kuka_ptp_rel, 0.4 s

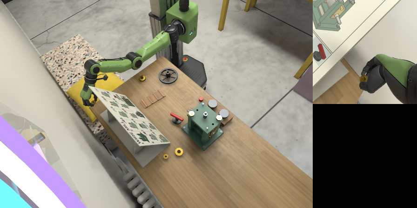R joints 97 93 39 -90 -14, 43 -857 68, -3 -4 -100, 14 -99 4, 18, tips 15 31 124, 24 64 125, 6 65 125, -10 42 56. Torso joints 386. Base. Camera 815 -1000 1071, -40 31 -86, 75 65 -11

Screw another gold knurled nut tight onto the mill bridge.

PTP_REL {A1 -16.66, A2 3.90, A3 12.19, A4 1.66, A5 15.82}
GRIP(2.8)
SET_thumb({thumb_x 0.1, thumb_y 4.6, thumb_z -1.0})
SET_index({index_x -0.3, index_y -1.8, index_z 0.0})
SET_middle({middle_x 0.2, middle_y -2.2, middle_z -0.2})
